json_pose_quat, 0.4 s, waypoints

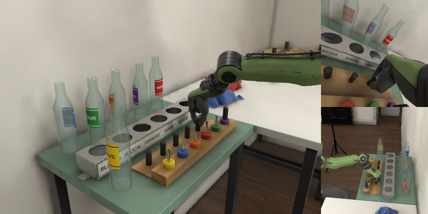R 447 -394 860, 0 0 -100, 74 -68 0, 3, tips 15 33 124, 16 58 125, 7 44 69, -10 40 60. Base. Camera 330 396 1237, 27 -88 -38, -96 -29 -1
{"arm": {"position": [0.447, -0.394, 0.860], "rotation": [0.000, -0.916, -0.402, 0.001], "gripper": 0.003, "thumb": [0.015, 0.033, 0.124], "index": [0.016, 0.058, 0.125], "middle": [0.007, 0.044, 0.069], "ring": [-0.010, 0.040, 0.060]}, "base": [0.000, 0.000, 0.000]}

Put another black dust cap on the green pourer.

{"arm": {"position": [0.447, -0.394, 0.902], "rotation": [0.000, -0.934, -0.357, 0.001], "gripper": 0.000, "thumb": [0.016, 0.045, 0.120], "index": [0.018, 0.045, 0.122], "middle": [0.007, 0.044, 0.064], "ring": [-0.010, 0.041, 0.057]}}
